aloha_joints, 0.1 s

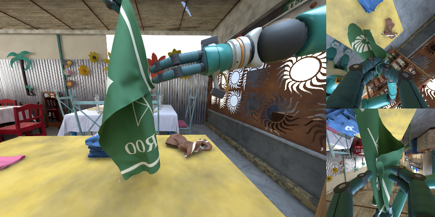R joints 89 68 -81 110 -6 19 7, 470 5 1133, 18 96 -24, -98 18 -1, 35, tips 0 -26 145, 12 26 147, -12 25 147. L joints 108 53 -48 71 112 -101 -169, 498 100 1303, 12 -47 -88, 70 -58 41, 0, tips 0 0 143, 12 -4 148, -12 -4 147. Torso joints 486. Base. Head 0 10. Camera 201 0 1100, 98 0 -17, 0 -100 0
[1.893, 0.925, -0.831, 1.239, 1.948, -1.763, -2.946, 0.00, 0.000, 0.000, 0.143, 0.012, -0.004, 0.148, -0.012, -0.004, 0.147, 1.562, 1.190, -1.418, 1.920, -0.111, 0.335, 0.121, 0.28, 0.000, -0.026, 0.145, 0.012, 0.026, 0.147, -0.012, 0.025, 0.147, 0.486, 0.000, 0.000, 0.000, 0.000, 0.174]

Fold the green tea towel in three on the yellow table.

[1.893, 0.925, -0.831, 1.238, 1.948, -1.763, -2.946, 0.00, 0.000, -0.020, 0.131, 0.012, 0.017, 0.136, -0.012, 0.017, 0.135, 1.565, 1.163, -1.423, 1.909, -0.115, 0.319, 0.123, 0.28, 0.000, -0.027, 0.146, 0.012, 0.026, 0.146, -0.012, 0.026, 0.147, 0.486, 0.000, 0.000, 0.000, 0.000, 0.174]
